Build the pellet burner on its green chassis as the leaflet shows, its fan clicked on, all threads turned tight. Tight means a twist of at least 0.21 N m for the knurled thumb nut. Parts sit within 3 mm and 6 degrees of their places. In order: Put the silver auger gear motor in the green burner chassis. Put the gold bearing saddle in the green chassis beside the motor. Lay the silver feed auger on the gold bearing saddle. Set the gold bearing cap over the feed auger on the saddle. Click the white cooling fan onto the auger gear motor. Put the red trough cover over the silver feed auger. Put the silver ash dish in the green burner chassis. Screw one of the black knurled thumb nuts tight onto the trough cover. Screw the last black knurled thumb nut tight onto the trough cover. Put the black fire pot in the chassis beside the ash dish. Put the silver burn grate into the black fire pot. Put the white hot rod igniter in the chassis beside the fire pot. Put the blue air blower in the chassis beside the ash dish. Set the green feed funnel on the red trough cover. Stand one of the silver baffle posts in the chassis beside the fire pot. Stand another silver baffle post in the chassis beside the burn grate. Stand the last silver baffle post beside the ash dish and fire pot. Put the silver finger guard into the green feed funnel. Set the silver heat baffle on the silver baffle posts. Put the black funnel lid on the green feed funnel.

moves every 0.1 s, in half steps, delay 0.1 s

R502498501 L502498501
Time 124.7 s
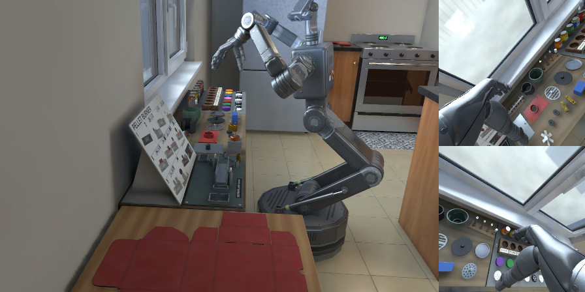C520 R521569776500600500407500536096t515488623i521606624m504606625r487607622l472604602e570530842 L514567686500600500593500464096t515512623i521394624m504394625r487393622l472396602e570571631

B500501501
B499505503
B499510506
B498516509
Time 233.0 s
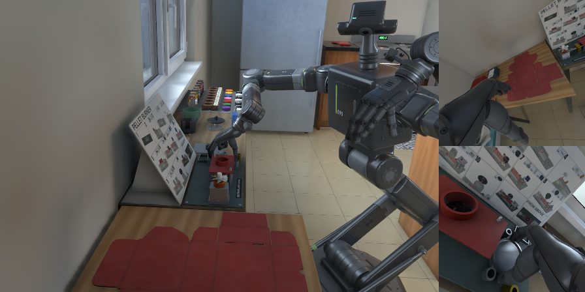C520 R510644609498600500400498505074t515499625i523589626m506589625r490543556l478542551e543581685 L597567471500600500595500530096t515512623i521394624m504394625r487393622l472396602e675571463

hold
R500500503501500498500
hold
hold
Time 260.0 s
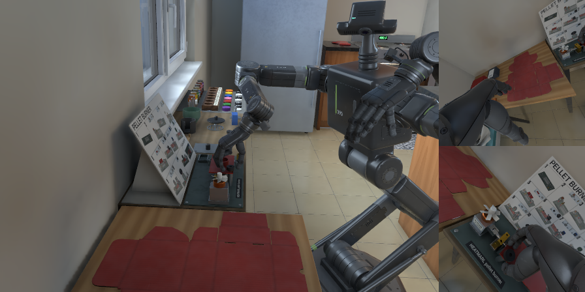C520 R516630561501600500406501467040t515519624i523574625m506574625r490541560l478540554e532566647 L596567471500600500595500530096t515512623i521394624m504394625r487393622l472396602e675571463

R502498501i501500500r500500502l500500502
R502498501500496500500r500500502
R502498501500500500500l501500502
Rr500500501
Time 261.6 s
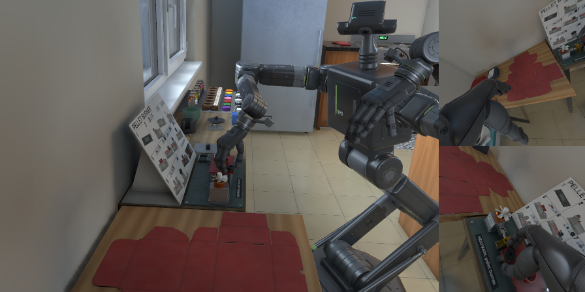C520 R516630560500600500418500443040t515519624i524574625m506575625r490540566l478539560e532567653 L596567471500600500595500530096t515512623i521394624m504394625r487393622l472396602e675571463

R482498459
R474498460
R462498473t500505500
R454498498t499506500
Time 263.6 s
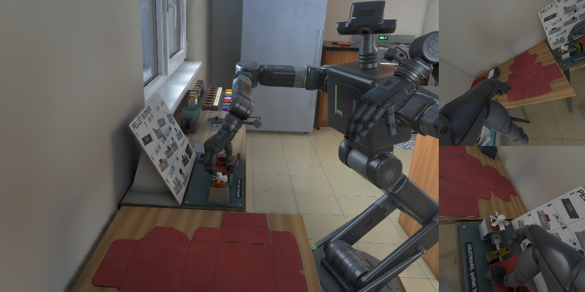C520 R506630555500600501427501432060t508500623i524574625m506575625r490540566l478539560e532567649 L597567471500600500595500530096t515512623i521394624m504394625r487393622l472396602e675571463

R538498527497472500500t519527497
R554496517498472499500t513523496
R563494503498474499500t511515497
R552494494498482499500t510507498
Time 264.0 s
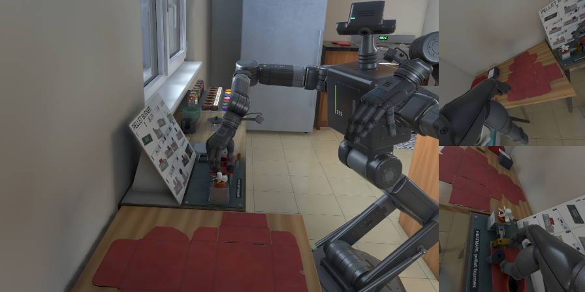C520 R510631562500600501442500419034t522525623i524574625m506575625r490540566l478539560e533567659 L596567471500600500595500530096t515512623i521394624m504394625r487393622l472396602e675571463

R535494490t511503499
Rt506502499
R500498500500500500500t489492502
Rt486490503
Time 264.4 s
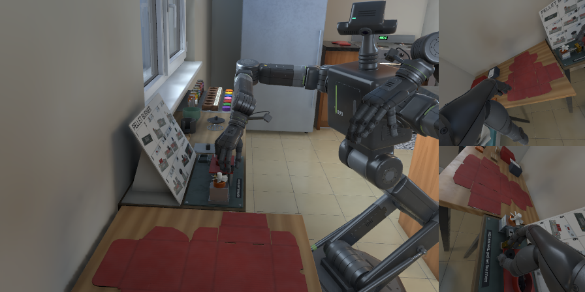C520 R517630560500600500449500414029t531530622i524574625m506575625r490540566l478539560e533567659 L597567470500600500595500530096t515512623i521394624m504394625r487393622l472396602e675571463

Rt487491502
hold
R502498504t497498500
R500498506
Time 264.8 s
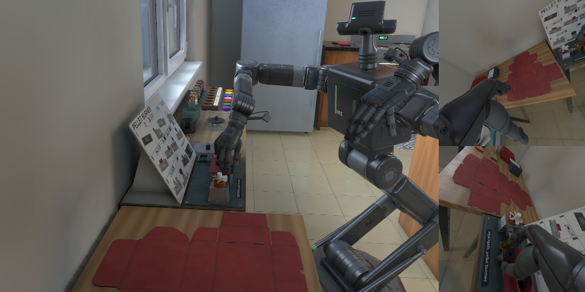C520 R516630561500600500449500414039t516520625i524574625m506575625r490540566l478539560e533567660 L596567471500600500595500530096t515512623i521394624m504394625r487393622l472396602e675571463

R500498506498502499500
hold
hold
hold
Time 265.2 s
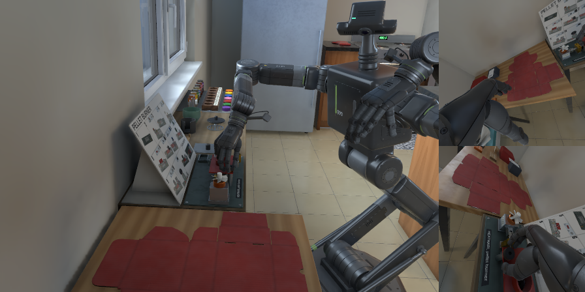C520 R516630561501600500448500415040t515520625i524574625m506575625r490540566l478539560e533567660 L596567471500600500595500530096t515512623i521394624m504394625r487393622l472396602e675571463

Rt500506500i500496500m500495500
hold
R500500503t500505500i500496500m500495500
Rt500505500i500496500m500495500
Rt500504500i500496500m500495500
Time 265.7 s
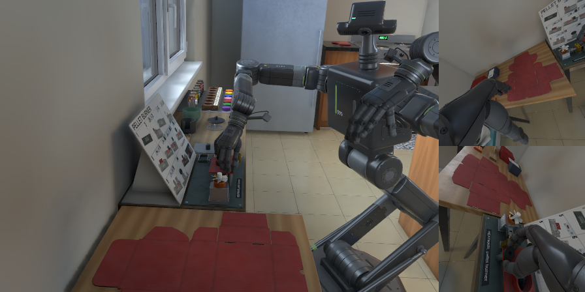C520 R516630561500600500448500415030t515525625i524570625m506570625r490540566l478539560e533567660 L596567471500600500595500530096t515512623i521394624m504394625r487393622l472396602e675571463

Rt500505500i500496500m500495500
Rt500505500i500496500m500495500
Rt500499500i500498500m500495500
Rt500506498i499498499m500497498r500500499
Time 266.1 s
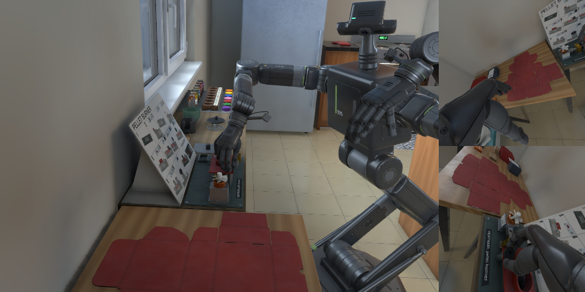C520 R516630561500600500448500415021t515528625i524566626m506564626r490540566l478539560e533567660 L596567471500600500595500530096t515512623i521394624m504394625r487393622l472396602e675571463

R502498501t501518494i499493498m500493496r500500497l501501498
Rt503528489i498488496m500489494
Rt503528489i498487496m500488495r500500497l501500497
Rm499488495r500500497l501500497
Ri498486496r500500497
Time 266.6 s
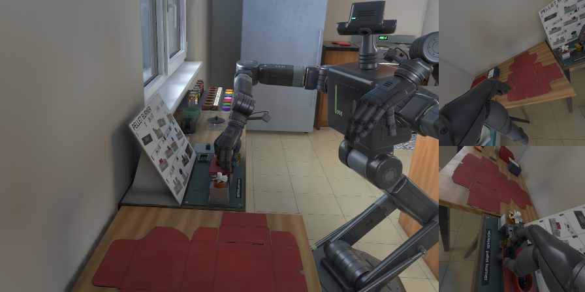C520 R516630562501600500448500415018t515531624i523565625m506563625r490540563l479539557e533567660 L596567471500600500595500530096t515512623i521394624m504394625r487393622l472396602e675571463

Rr500500497l500500498
Rm500488495r500500497l500500498
hold
Rr500501498l500501498
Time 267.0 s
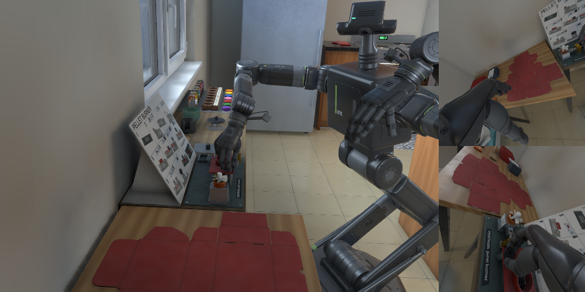C520 R516630561501600500448500415018t515531624i523565625m506562625r490540559l479539554e533567660 L596567471500600500595500530096t515512623i521394624m504394625r487393622l472396602e675571463

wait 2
R500496500500514500500r499501499l500501499e499490492
R500496500500530500500
R500496500500540500500
R499496502500542500500t506528489i499488496r500501499l500501499
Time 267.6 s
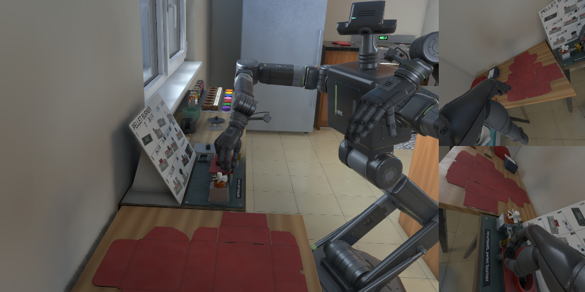C520 R517630561501600500438500421018t513530624i523564625m506563625r490541557l478541552e533567658 L596567471500600500595500530096t515512623i521394624m504394625r487393622l472396602e675571463

R499496502500542500500
R497496503502542501500
R497496503502542501500t510528489r500501499
R497496503500542503500e498496469
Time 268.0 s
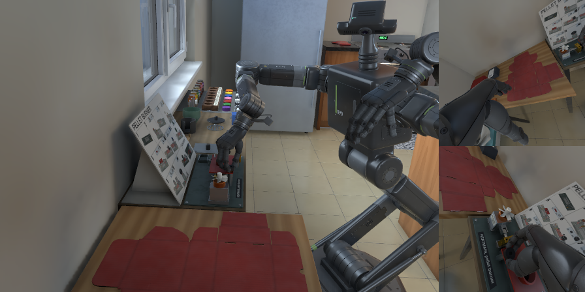C520 R517630561501600500421500438017t510531624i525563625m506563625r490542556l478542551e533567655 L597567471500600500595500530096t515512623i521394624m504394625r487393622l472396602e675571463

R497496503499534502500t512528489m499487494
R496496502500524500500
R496496502500518500500
R496496502500516500500t514528489i497490496m500487494
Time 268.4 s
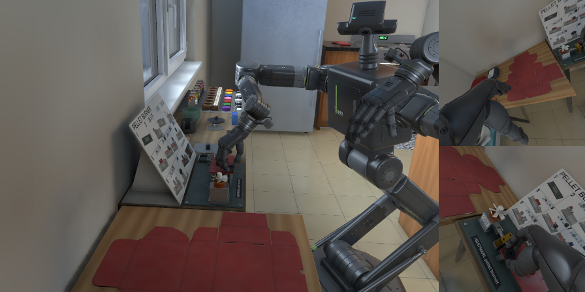C520 R517630561500600499410500457017t510531624i525562625m505563625r490543556l478542551e532567651 L597567471500600500595500530096t515512623i521394624m504394625r487393622l472396602e675571463

R497496503500516500500
R497496503500516500500
R496496502502516501500
R496496502502516501500t515528488i497489496
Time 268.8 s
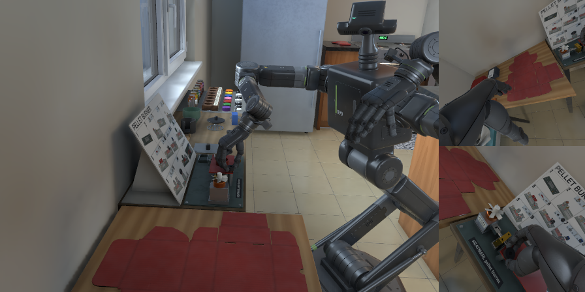C520 R517630561501600499406500466017t510531624i524563624m506563625r490543556l478542551e532568648 L596567471500600500595500530096t515512623i521394624m504394625r487393622l472396602e675571463

R497496503500516500500
R497494500499516502500
R497494500499516502500
R497494500499518502500t509529489m500490496
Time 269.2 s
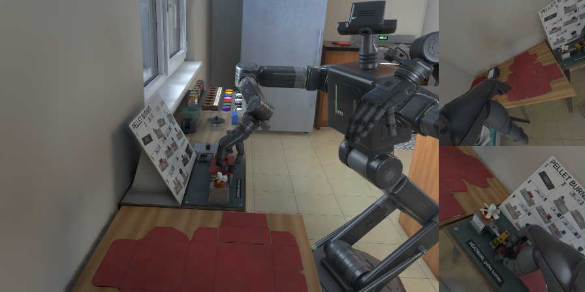C520 R516630562501600500403501474017t516530624i523564625m506561624r490543556l478542551e532568646 L596567471500600500595500530096t515512623i521394624m504394625r487393622l472396602e675571463

R497496500500526500500
R496496499500534500500e502496467
R496496499500530500500
R497496500499522502500
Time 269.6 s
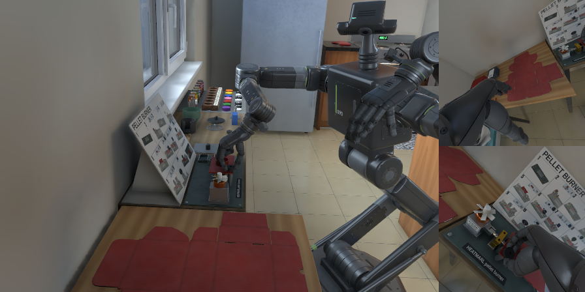C520 R517630562501600500401501489018t515530624i523564625m506561625r490543556l478542551e532568643 L597567471500600500595500530096t515512623i521394624m504394625r487393622l472396602e675571463

R497496500499518502500
R497496500500516500500
R496496502500516500500
R496496502500516500500
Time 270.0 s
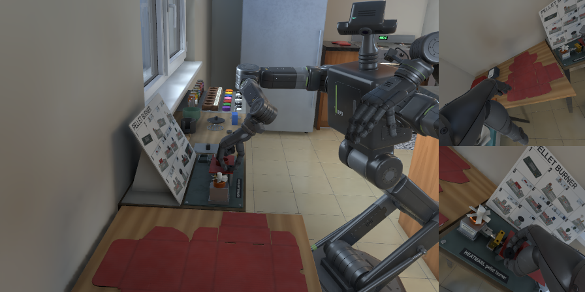C520 R517630561501600500400501502018t514530624i523563625m506562625r490543556l478542551e532568639 L597567471500600500595500530096t515512623i521394624m504394625r487393622l472396602e675571463

R496496502499516502500
R496496502499516502500
R496496502500516500500
R496496502500516500500t513529488m499489494
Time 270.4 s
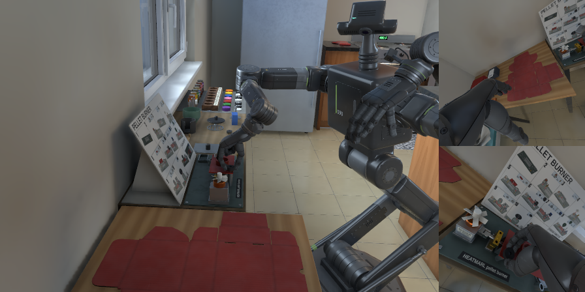C520 R517630562500600499401501511018t513530624i523563624m506562625r490543556l478542551e533569637 L597567471500600500595500530096t515512623i521394624m504394625r487393622l472396602e675571463

R496496502502516501500
R496496502500518503500
R496496502499518502500
R496496502500516500500
